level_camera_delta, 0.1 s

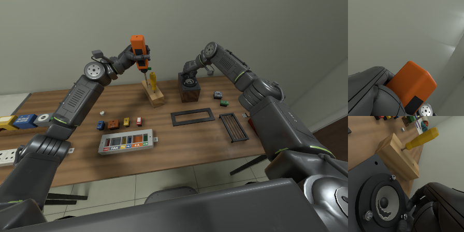R 85 416 603, 0 93 37, -100 0 1, 9, tips 15 25 91, 15 55 92, 5 37 62, -8 34 56, -18 33 50. L -95 204 456, 100 -6 -5, -3 21 -98, 26, tips 20 -3 104, 17 -44 99, 4 -38 92, -9 -37 91, -24 -43 90. Base. Camera 523, 0 80 60, 100 0 0

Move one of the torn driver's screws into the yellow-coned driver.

R500500500500500500494t499505500i500495500m499500500r500500500l500500500 L500499500500500500485t493493501i500515492m502510490r502511490l507509495
